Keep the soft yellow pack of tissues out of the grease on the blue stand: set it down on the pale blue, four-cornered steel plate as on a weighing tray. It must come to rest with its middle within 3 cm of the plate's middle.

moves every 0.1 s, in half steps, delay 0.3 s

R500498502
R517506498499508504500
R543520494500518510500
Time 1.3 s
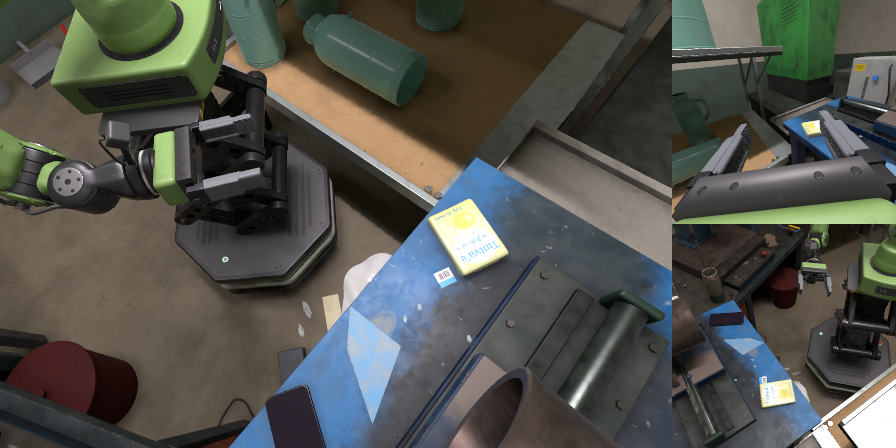C566 R464602325597507522523489403094e377549318

R570534492500530516500
R589542490501538521500
R599548488503542523500
R601552489505542524500
R601552491507544524500
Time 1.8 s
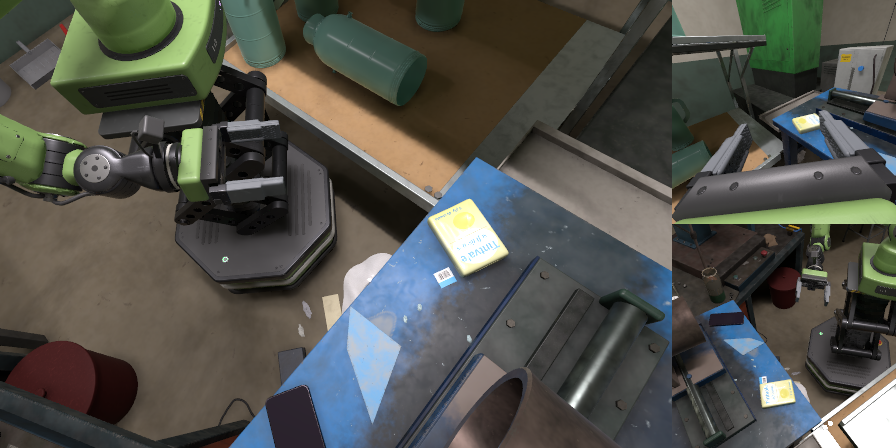C566 R477609323599517504506490401094e385552315

R602550493507544522500
R598550492510542521500
R592548493510540521500e651502513
R581540496510536519500e636472524
R561526496507530512500e603462526
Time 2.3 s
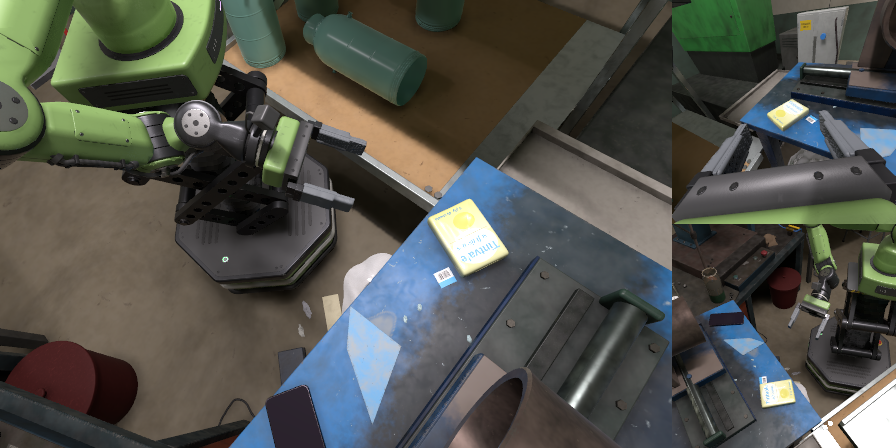C566 R501621321590534474474494404094e408561310

R540516495504522507500
R531518499504518507500
R531512497504516507500e541504516
R528516494504518507500e532536514
R532520493508522508500e535564516
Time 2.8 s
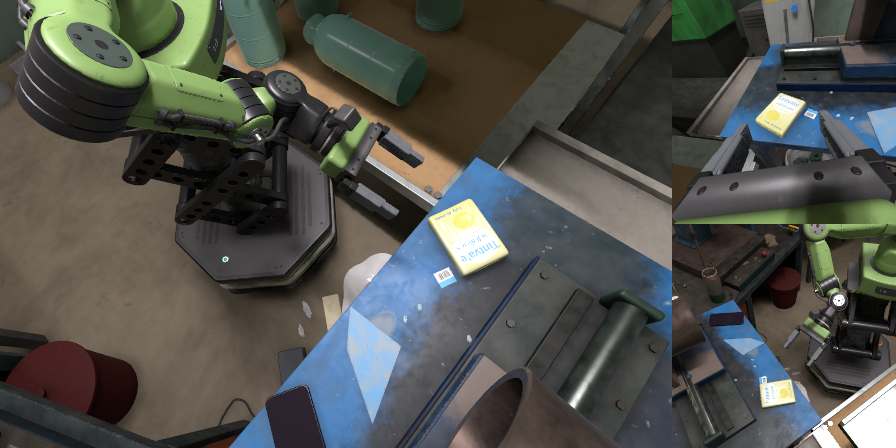C566 R519630320576547454450496413094e440557316

R541526491510526511500e547584529
R546530488511530513500e556590542
R548536489513536513500e569582555
R550540489517542514500
R544542490520544513500
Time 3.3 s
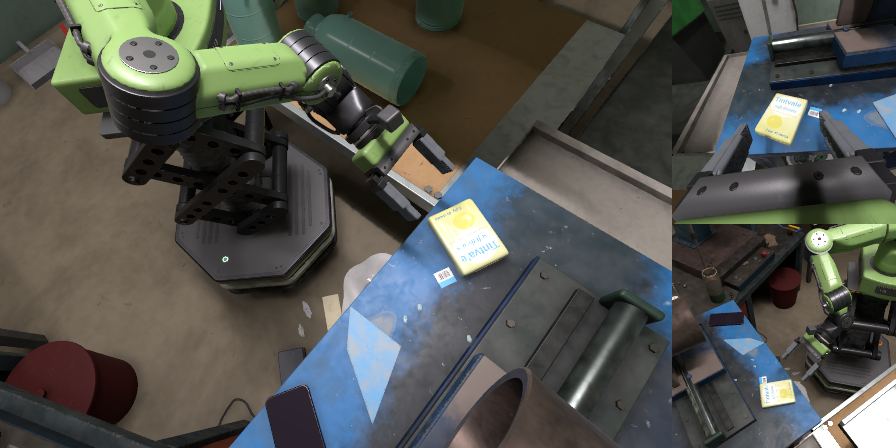C566 R528635318564554445436497423094e448568320

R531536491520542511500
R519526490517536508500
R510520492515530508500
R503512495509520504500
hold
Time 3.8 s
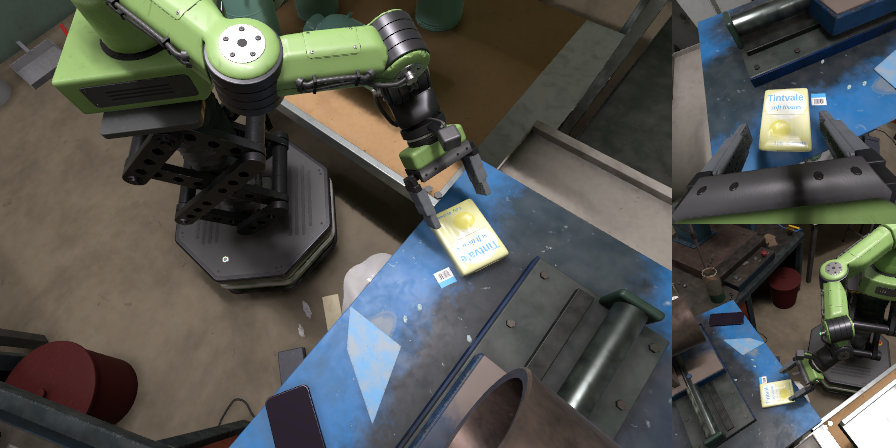C566 R540644315536569437413500450094e467580338

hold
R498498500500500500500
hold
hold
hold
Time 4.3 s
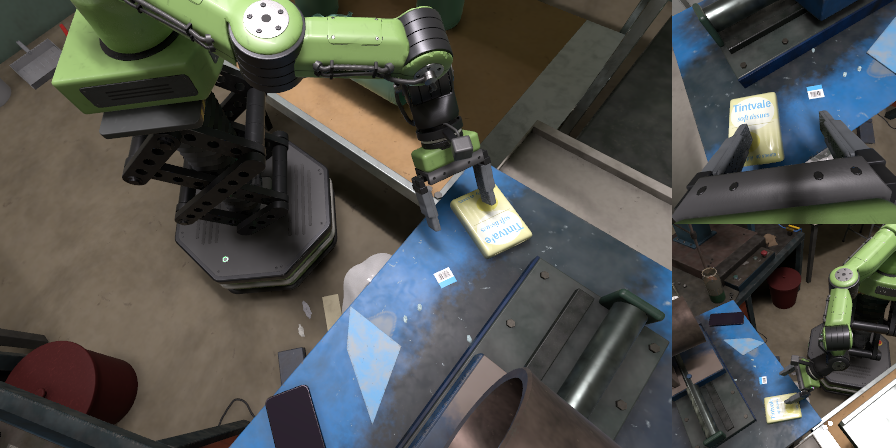C566 R541647314527573438408500461094e474579346

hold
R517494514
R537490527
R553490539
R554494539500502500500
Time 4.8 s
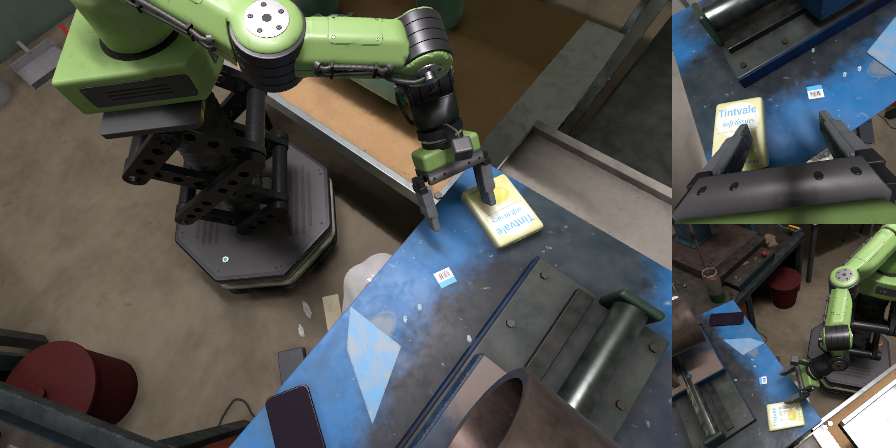C566 R542647315526574438408500461094e475579347

R550498534500502498500
R539500528e528504583
R519500515e511506548
hold
hold
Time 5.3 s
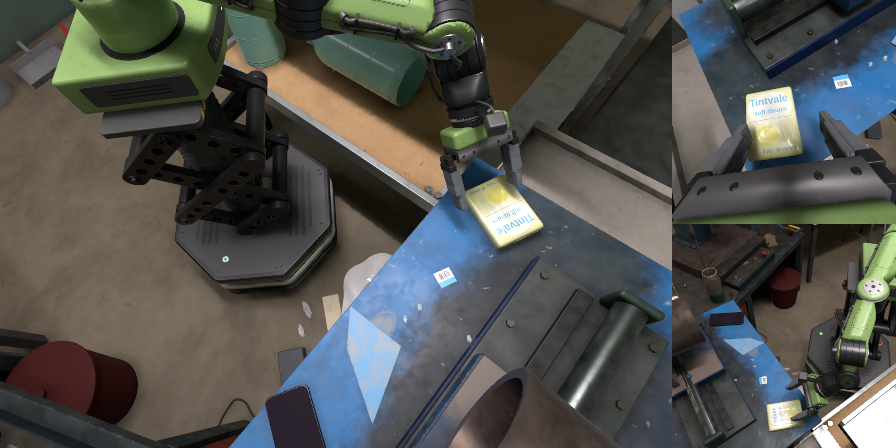C566 R554646323526574438408500462094e485577366

hold
hold
hold
R494496499
R494496501
